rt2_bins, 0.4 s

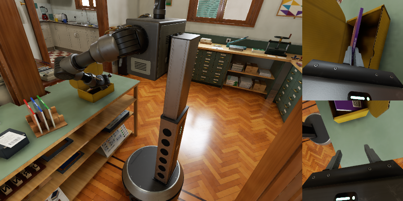R 585 -258 1003, 0 23 -97, 100 1 0, 70. L 556 4 905, 74 -42 -52, -58 -1 -82, 7. Base. Camera -362 818 1479, 40 -76 -52, -87 -49 5

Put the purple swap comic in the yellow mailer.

0 128 128 128 128 128 128 94 131 129 114 128 129 128 189 128 128 128
